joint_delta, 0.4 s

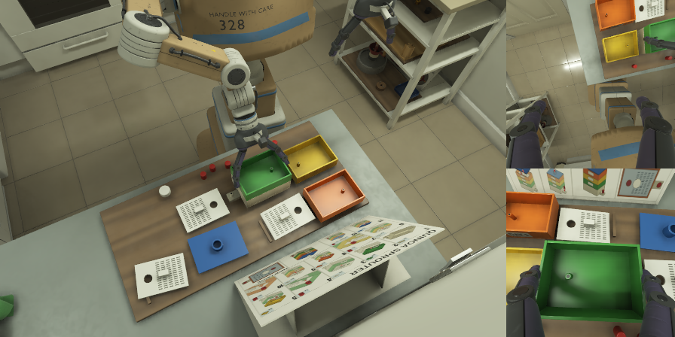R joints 112 8 -120 102 -55 -17 -99, 491 -89 94, 52 11 -85, 20 -98 0, 126, tips 0 -76 145, 0 77 145. L joints 158 12 -130 91 -73 64 -116, 356 202 352, 0 0 -100, 0 -100 0, 126, tips 0 75 146, 0 -74 147. Torso joints 507. Base. Camera 960 -238 988, -47 13 -87, 27 96 -1

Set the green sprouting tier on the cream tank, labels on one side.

R497500499497502499497498t500501500i500498500 L499499499499500500499500 B500500500
